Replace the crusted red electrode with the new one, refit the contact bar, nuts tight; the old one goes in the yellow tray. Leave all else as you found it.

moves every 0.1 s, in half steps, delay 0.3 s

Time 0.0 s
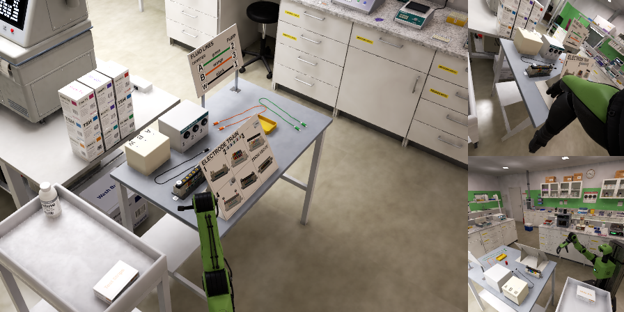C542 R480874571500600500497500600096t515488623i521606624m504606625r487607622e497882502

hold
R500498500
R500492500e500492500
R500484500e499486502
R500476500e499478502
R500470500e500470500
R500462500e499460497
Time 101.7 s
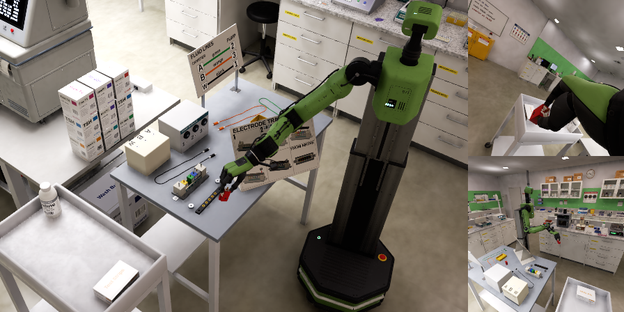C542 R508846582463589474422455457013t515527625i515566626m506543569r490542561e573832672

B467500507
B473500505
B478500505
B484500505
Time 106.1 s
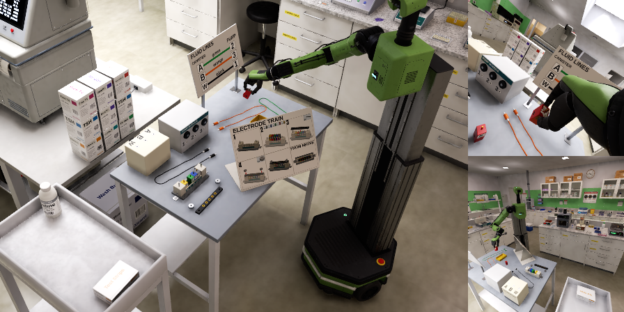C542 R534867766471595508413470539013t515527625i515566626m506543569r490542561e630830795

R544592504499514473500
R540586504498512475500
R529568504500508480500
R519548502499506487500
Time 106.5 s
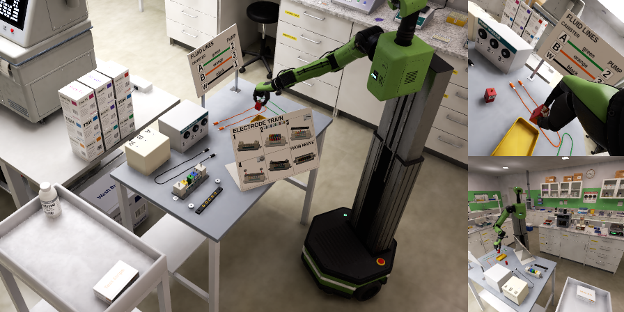C542 R547887768491599508414488550013t515527625i515566626m506543569r490542561e637837790

R509524500
R504506500501500498500
hold
hold
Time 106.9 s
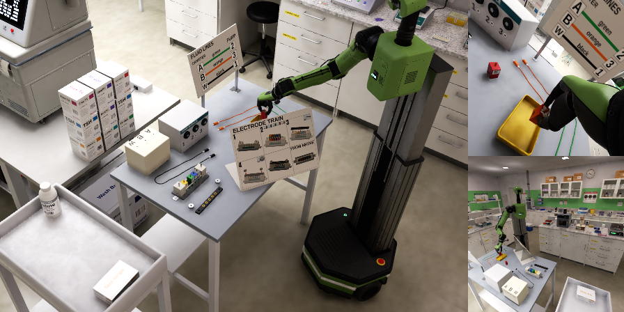C542 R553900769504600507416500555013t515527625i515566626m506543569r490542561e639843783

hold
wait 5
R497516497500490500500t499505499
R495532491500478500500
R496540489499472502500
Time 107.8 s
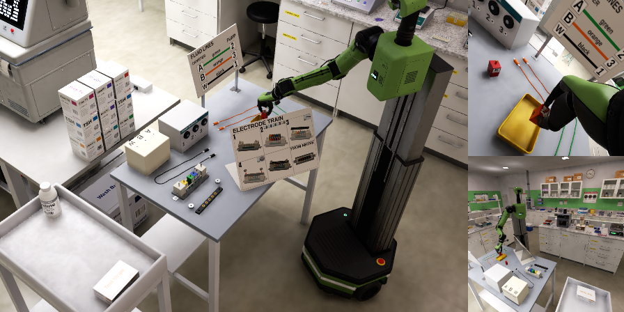C542 R553900769505600508416500555013t515527625i515566626m506543569r490542561e639843783

R498542490501472503500
R498538495499480502500
R499528497
hold
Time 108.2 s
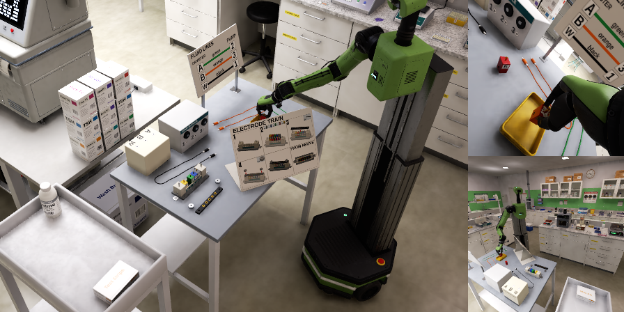C542 R552906767503600508410500543013t514527625i515566626m506543569r490542561e641844782

R501502498500500500500
R500502500
R500502500
Rt501504499i500496499
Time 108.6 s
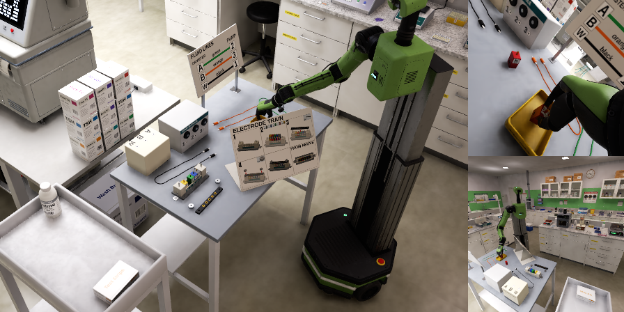C542 R552912767502600508406499534013t514527625i515566626m506543569r490542561e642845780

R500500500t500501500i500499500
Rt500499500i500501500
Rt500498500i500502500
R500498500t500497500i500503500
R500488500t500496500i500505500
R500478500502500501500t501489500i500511500m500500502r500499502
R500472500504500502500t501485499i500515499r500499504
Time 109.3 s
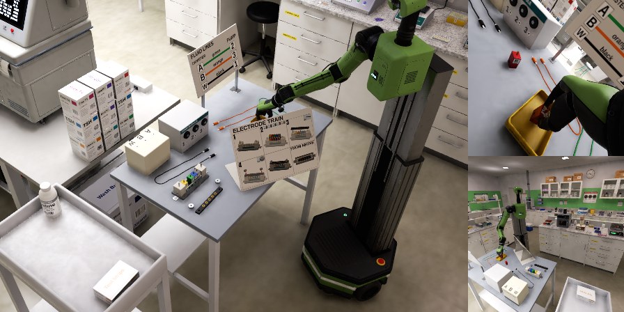C542 R552912767502600508406499534015t514525625i515567626m506543569r490542561e642845780

R499466497503498503500m500500504r500499504
R490454489503492508500m500500504r500500503
R474446480503482512500t500501500i500499500
R451460463508464517500r500500501
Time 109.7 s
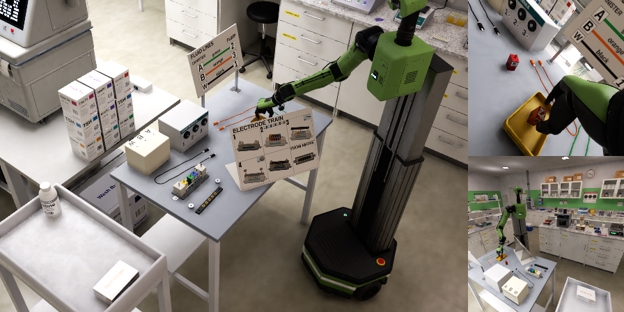C542 R552908767501600509406498534030t515515625i515578626m506543570r490541563e642844782

R431478448512448518500
R421492442522446514500
R419500441532448507500
R425506441538454499500
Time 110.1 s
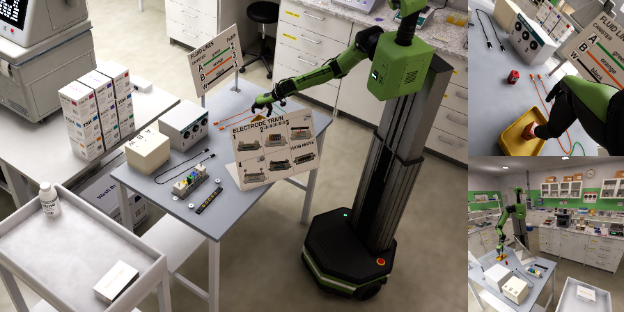C542 R546898762491599512402489519037t515511624i515582625m506543574r490541566e640843784

R432508446538458493500
R443510456537462490500
R456512466531468489500
R473522477518478493500
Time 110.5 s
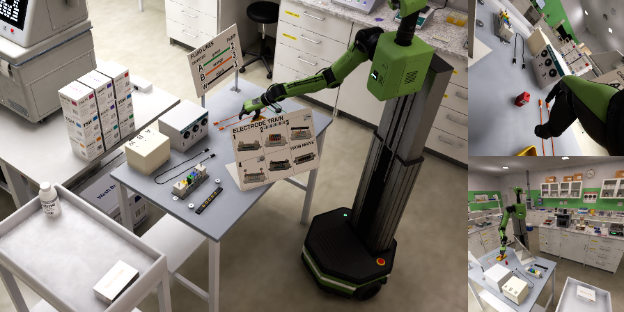C542 R528898750479594527404485478036t515512624i515582625m506543574r490540566e630848769

R487530490508488497500
R497520497503496499500
hold
R503500499500500500500
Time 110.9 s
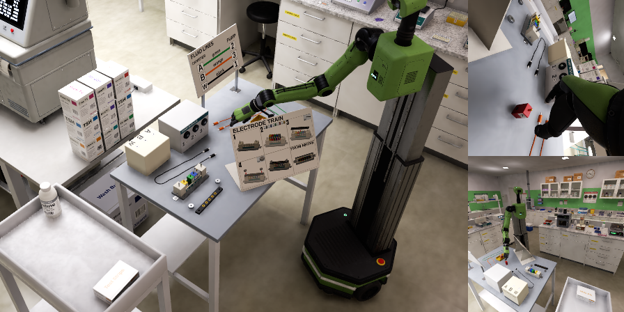C542 R518902743477587543412499453036t515512624i515582625m506543574r490540566e619849755

hold
hold
R500500500
R499500502
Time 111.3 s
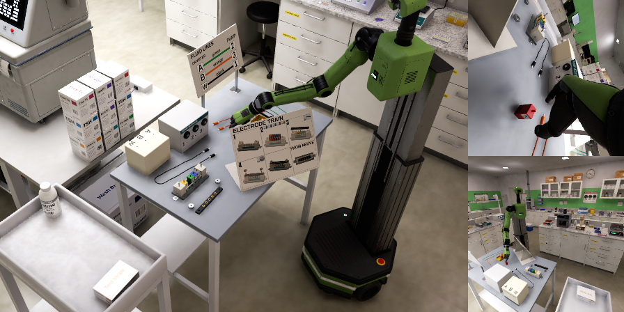C542 R518904743477587543412500452036t515512624i515582625m506543574r490540566e619849754

hold
hold
R500500500
hold
hold
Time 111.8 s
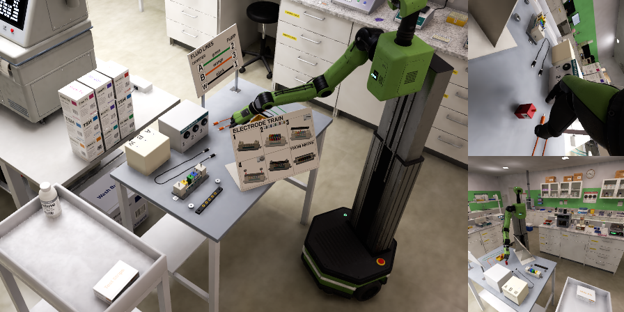C542 R518904743477587543412500452036t515512624i515582625m506543574r490540566e619849754

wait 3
R500518496498500499500i500499500
R498534490496500498500t500504500i500495500m500500498r500500499
R498542490t500503500i500497500m500500501r500500501
R499540497498500499500i500497500m500500501r500499500
R500524500t500504500i500496500m500500498r500500498
R503506499500500500500i500495500m500501500r500501500
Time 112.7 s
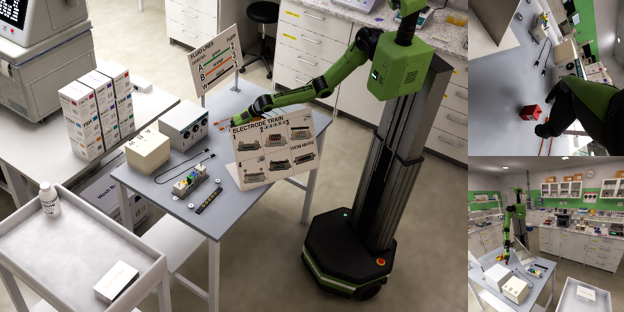C542 R517909742477588541412500452033t515514624i515579625m506543573r490540565e618849752

R503500499t501504500i500495500r500500501
Rt500504500i500495500m500500502
Rt500504500i500495500
Rt500504500i500495500
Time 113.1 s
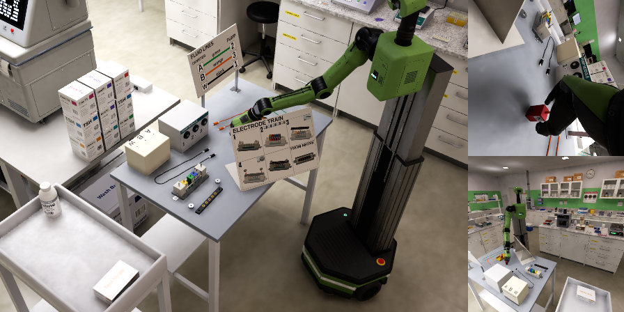C542 R517913741478589541412500452027t515518624i515574625m506544573r490541565e617848751

Rt500504500i500495500
Rt500504500i500495500
Rt500504500i500495500
Rt500504500i500495500
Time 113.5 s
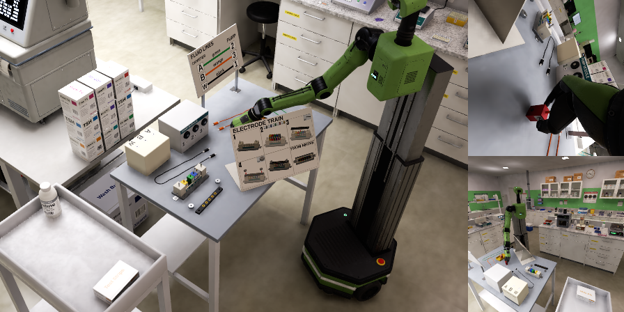C542 R517913741478589541412500452019t515522624i515569625m506544575r490540566e617848751

Rt500501500i500498500
Rt500504499i500495498m500500498r500500498
R500500500m500500497r500500497
Rt500506499i500494499m500500497r500500497
R500502500i501495499m500500497r500500497
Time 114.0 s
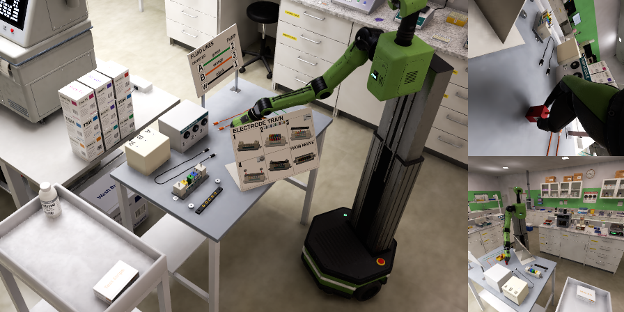C542 R517913741478589541412500452015t515524625i515565626m506544574r490540566e617848751

R498502499498502499500m500500497r500501498
R497502501491512496500m500500497r500501498
R497502503483524493500
R496502505476536490500
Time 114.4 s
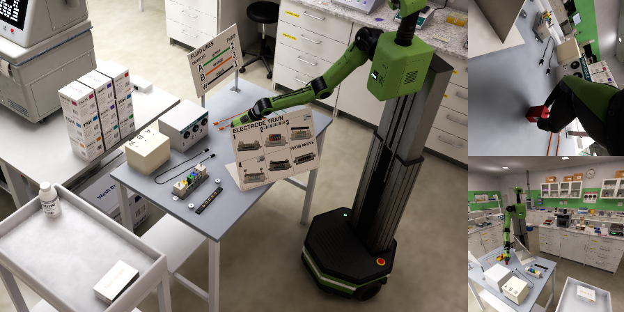C542 R517913741478589541412500452014t515525624i515564626m506544571r490540563e617848751

R496502505472544490500
R497502507470548494500
R497502507471548496500t503506499
R499502508475542498500
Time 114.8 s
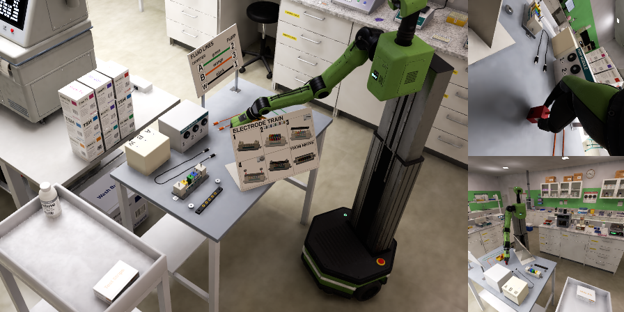C542 R517913742488594533405500468014t513525624i515564625m507544568r490541561e614847750

R499502506480532500500
R500504504489518500500
R501502503
R502488501
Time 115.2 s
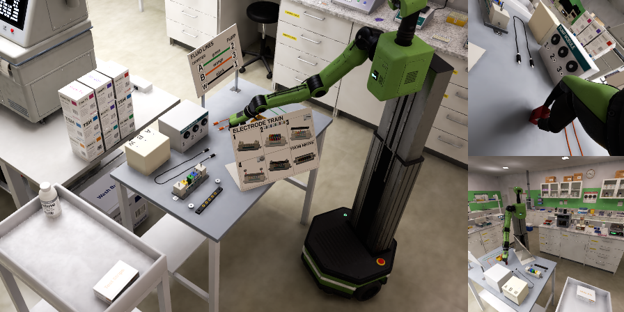C542 R517913742500599514400500501014t514525624i516564625m507544568r490541561e611845749

R501474503502500501500
R499462502
R501464498502500501500
R501478498
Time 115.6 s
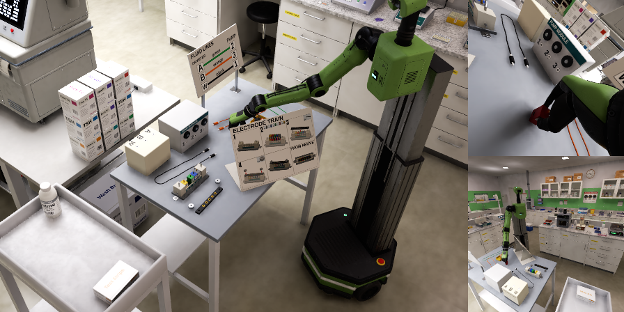C542 R517913742501600510400500510014t515525624i516564625m507544568r490541561e611845750

R498492499500500500500
hold
R500500500
R502496501
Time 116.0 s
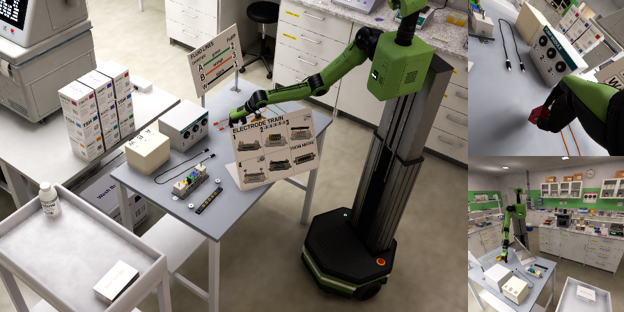C542 R517906742500599511400499510014t516525624i516564625m507544568r490541561e612845752

R499480502501502503500
R494458504500502504500
R480434515499506513500
R464418528497508523500
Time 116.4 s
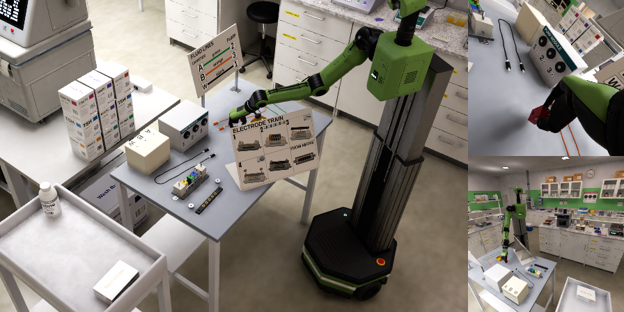C542 R517905742500599511401499510014t516525624i516564625m507544568r490541561e612845753

R454410537495510526500
R450410539494510528500
R445414542494508528500
R444418543496506529500
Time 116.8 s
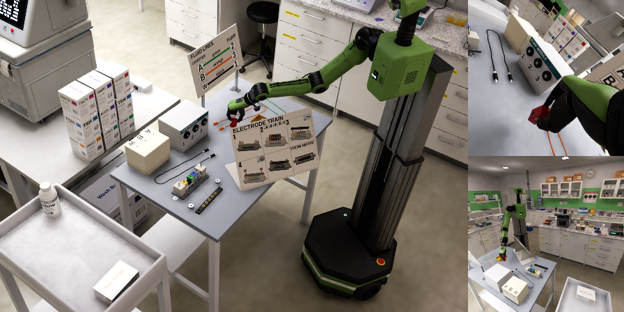C542 R512892746491599510402489514014t516525624i516564625m507544568r490541561e612844757

R443424545497504527500
R444432543496504524500
R454448537496504520500
R467464525498502514500
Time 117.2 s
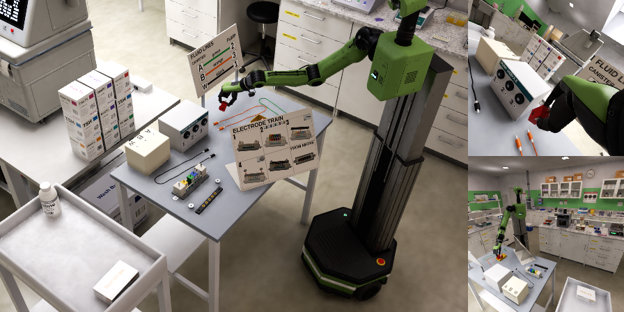C542 R500873754471595507407470521014t516525624i516564625m507544568r490541561e608839764

R485482515
hold
hold
R500498500
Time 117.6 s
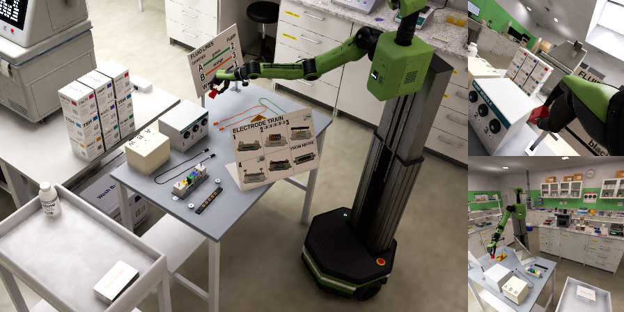C542 R488861762457590506413457524014t516525624i516564625m507544568r490541561e603833767

hold
B500500505
B501500515
B502500527
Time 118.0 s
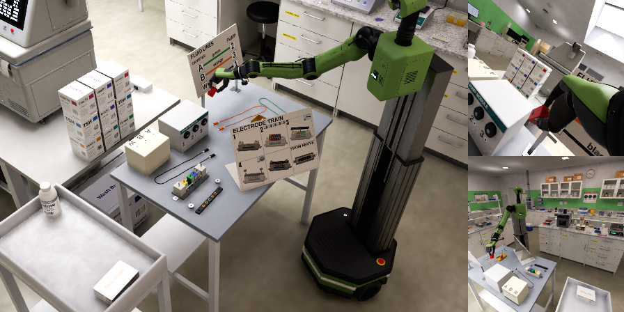C542 R488861763457590506413456524014t516525624i516564625m507544568r490541561e603833767

R500500496 B502500537
R499500493 B502500546
B503500555
B503500563
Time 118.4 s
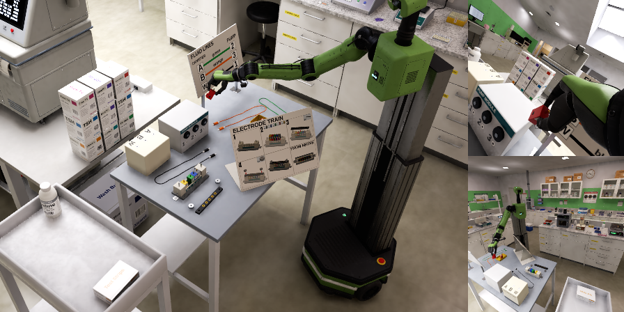C542 R486861754456590504412456521014t516525624i516564625m507544568r490541561e600833764

R501498498 B503500568
B504500573
B504500576
R499500497 B504500578
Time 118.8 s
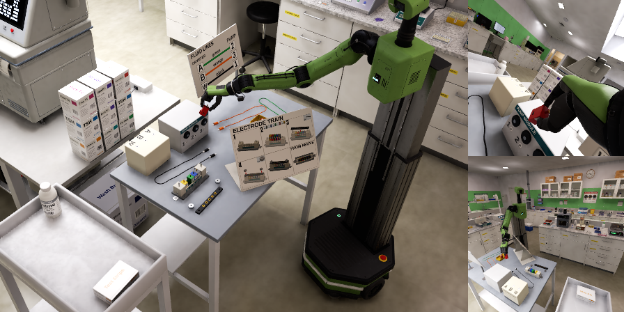C542 R479861720456590497410457506014t516525624i516564625m507544568r490541561e591833748

R501500498 B504500578
B504500577
B504500575
B503500570
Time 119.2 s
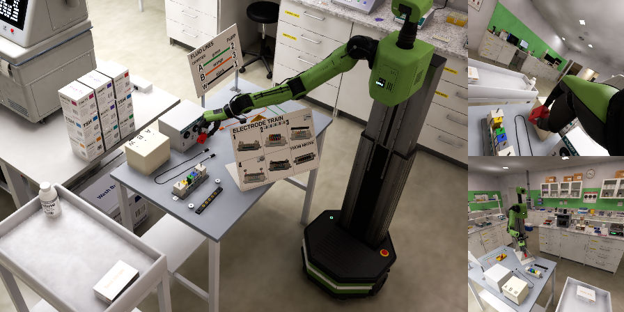C542 R480861664459590486412457483014t516525624i516564625m507544568r490541561e580833717

B503500564
Rt499506499 B503500557
B503500548
R499500502 B502500539
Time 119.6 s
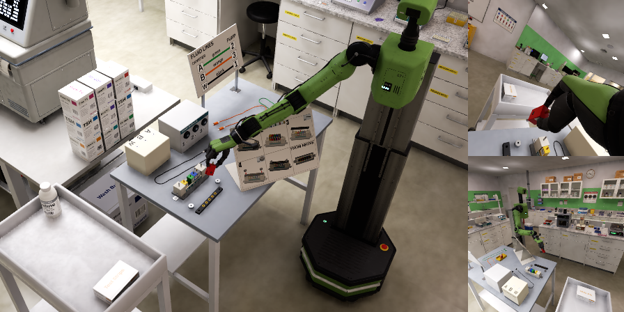C542 R493861618463590477418457463014t516525624i516564625m507544568r490541561e579833692

B502500529
B501500519
R500498504
B502500500
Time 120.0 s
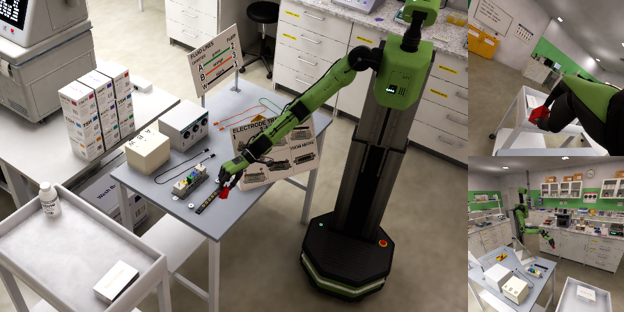C542 R505861593466590472423457453014t514525624i516564625m507544568r490541561e580833681

B507500497
B513500495
B518500493
B523500492
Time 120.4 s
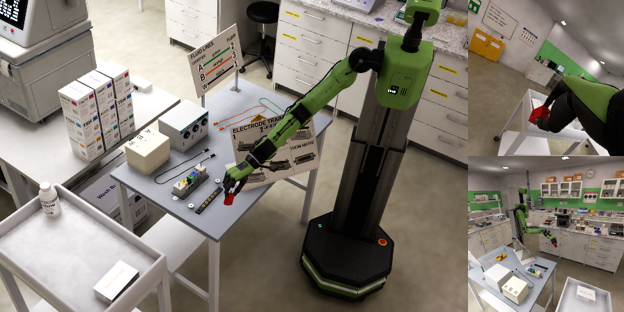C542 R508861588467590471425456451014t514525624i516564625m507544568r490541561e580833676

R499502497t501506499 B528500491
B532500489
B537500487
B542500485
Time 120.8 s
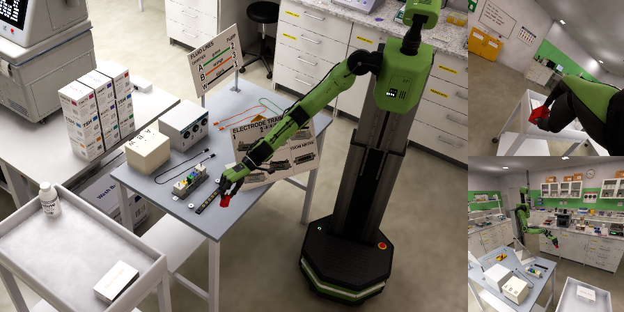C542 R504861584466590472424456452014t514525624i516564625m507544568r490541561e577833672

B546499484
B550499482
B554499482
B558499481
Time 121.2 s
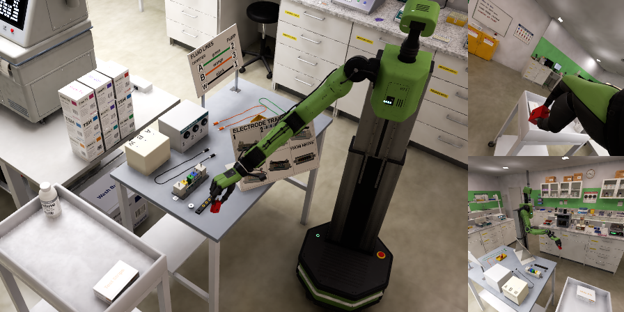C542 R494861576465590473422456455014t515525624i516564625m507544568r490541561e571833661

B561499479
B564499478
B566499477
B568498476
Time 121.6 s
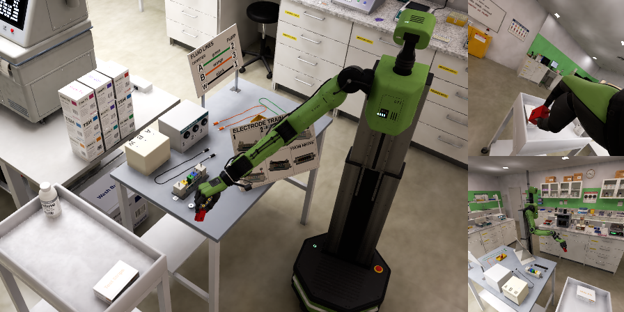C542 R479861565464590475419456460014t515525624i516564625m507544568r490541561e561833645

R499500502 B570498475
B571498476
B572498476
B573498476
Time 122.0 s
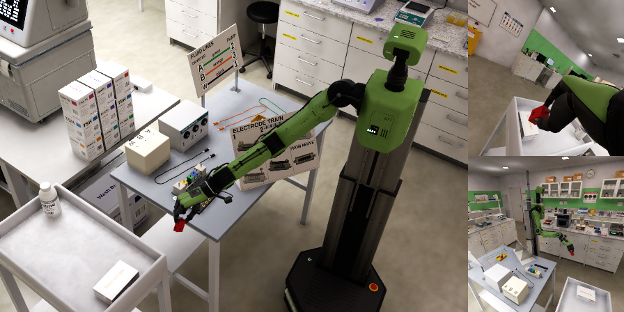C542 R460861552462590478417457466014t515525624i516564625m507544568r490541561e548833627

B574498476
B574498475
B573498475
B572498476
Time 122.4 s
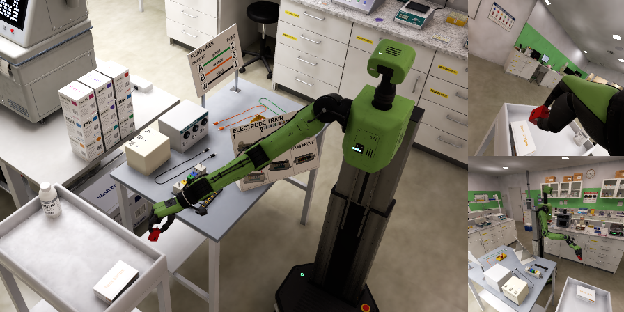C542 R436861539460590481414456473014t515525624i516564625m507544568r490541561e527833603

B571498476
B569498477
B567499478
B565499479
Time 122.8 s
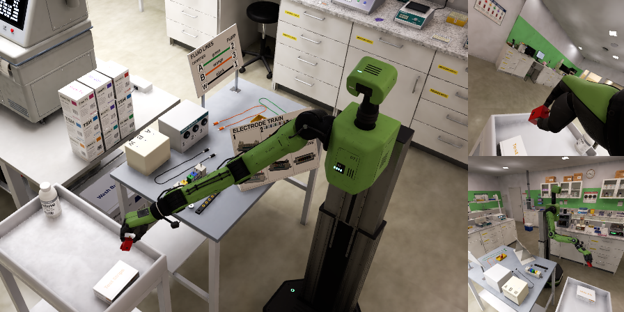C542 R415861530459590484412457479014t515525624i516564625m507544568r490541561e514833590

B563499478
B560499478
B556499480
B552499482
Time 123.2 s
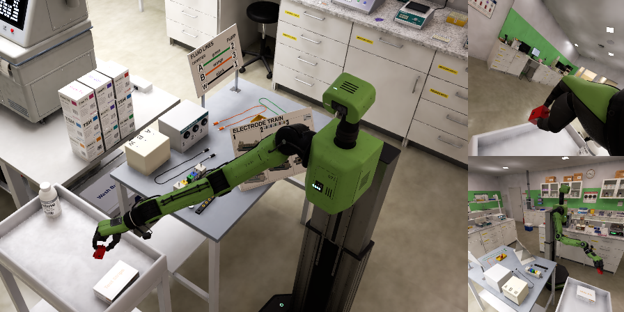C542 R391861520458590487411457486014t515525624i516564625m507544568r490541561e491833571

R503498499 B548499484
B544499485
R502498501 B540499486
B535499488
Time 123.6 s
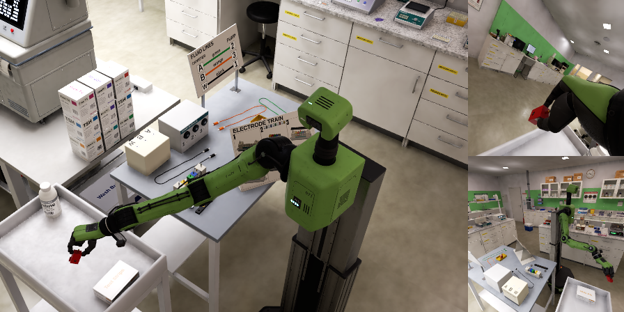C542 R373861515457590490410457491014t515525624i516564625m507544568r490541561e477833560

B530499491
B525500493
B521500494
B516500494
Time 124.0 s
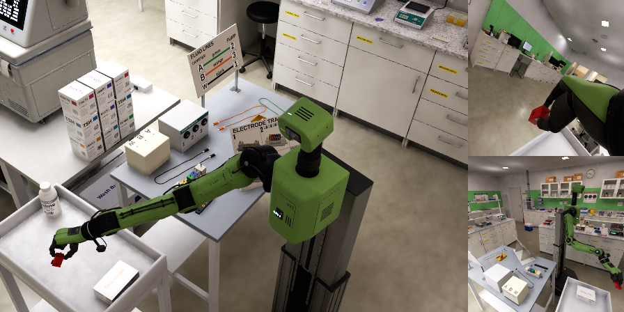C542 R361861512457590492410457495014t515525624i516564625m507544568r490541561e468833555

Rt502506499 B510500495
hold
B501500495
B499500489
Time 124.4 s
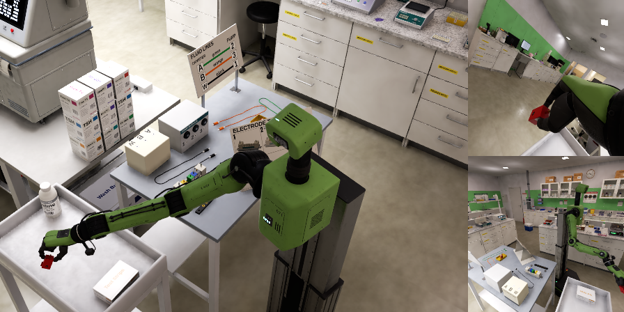C542 R354861510457590492410457496014t515525624i516564625m507544568r490541561e462833550

B498500481
B498500472
R501500503 B498500464
B497500457
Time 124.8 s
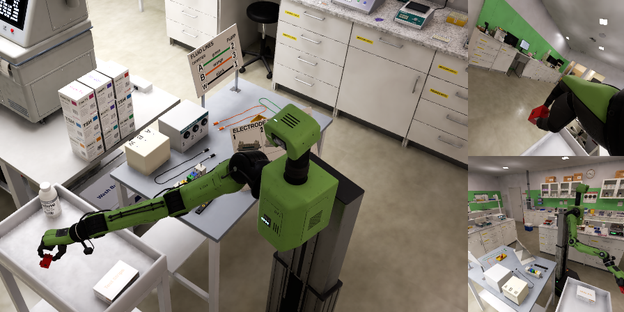C542 R353861514457590493410457498014t516525625i516564625m507544568r490541561e462833553

R501500503 B496500451
B495500444
R502498501 B495500438
B495500433
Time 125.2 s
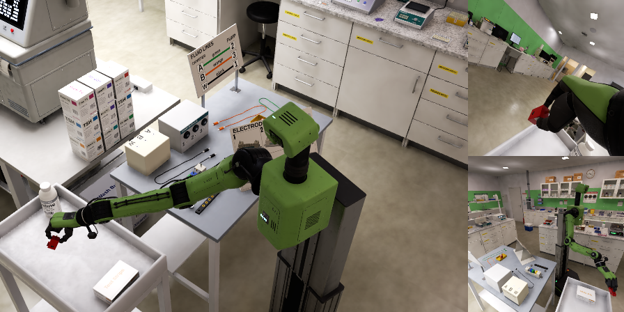C542 R355861534456590497410457507014t516525625i516564625m507544568r490541561e467833562

B494500429
B493500425
R502498501t499506499 B493500421
B494500419
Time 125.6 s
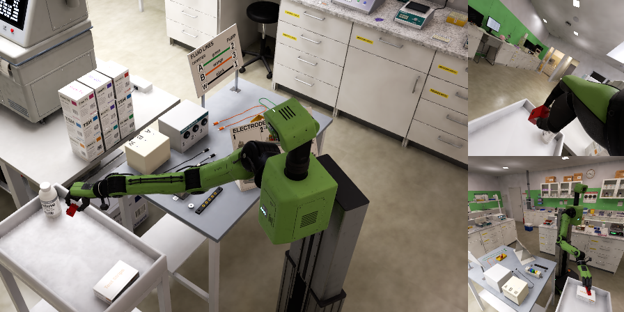C542 R364861574456590506413456523014t516525625i516564625m507544568r490541561e479833580

R502498501 B494500418
B493500417
B493500418
B493500419
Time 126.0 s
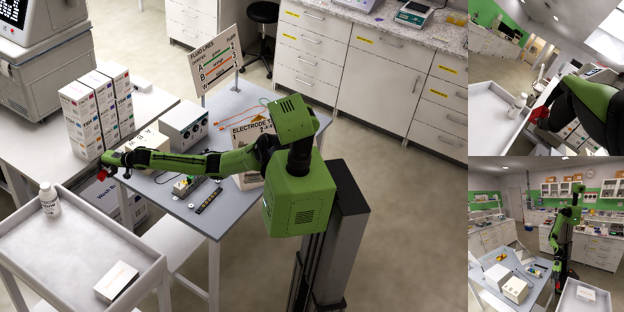C542 R389861626459590517422456546014t515525624i516564625m507544568r490541561e504833603

B494500421
B494500425
B494500429
B494500434
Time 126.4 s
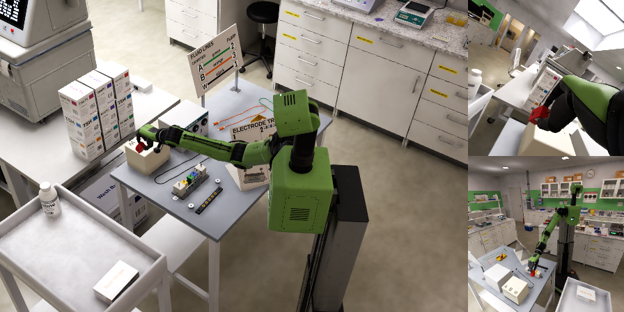C542 R419861662464590525434456561014t515525624i516564625m507544568r490541561e523833613

B495500439
B495500446
R498498499 B496500453
B497500461
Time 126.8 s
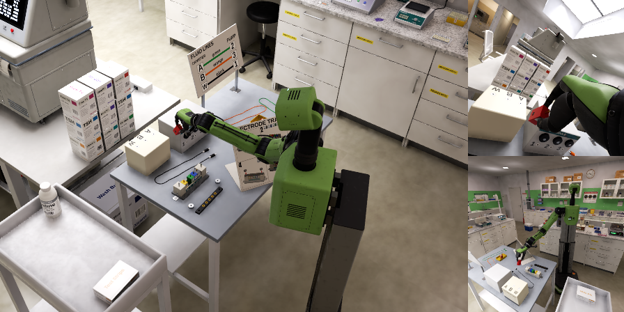C542 R456861691470590532449456574014t515525624i516564625m507544568r490541561e548833621

B497500468
R496500498 B498500477
B499500485
R496498498 B499500494
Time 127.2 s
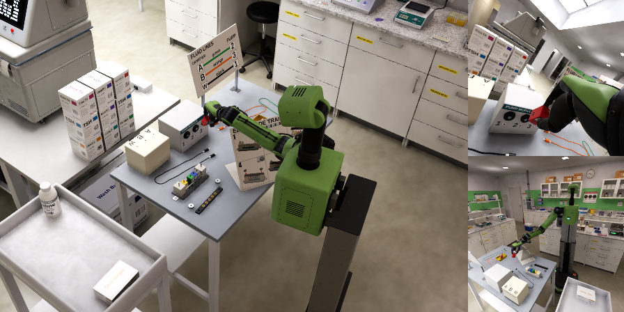C542 R484861705475590536460456581014t515525624i516564625m507544568r490541561e565833623

hold
hold
hold
hold
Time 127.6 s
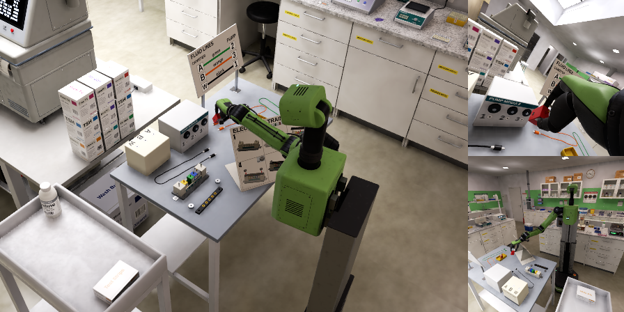C542 R494861709477590537464457583014t515525624i516564625m507544568r490541561e570833623

R490500483501496498500
R476498459500490496500
R460498432501484492500
R447498412501480492500
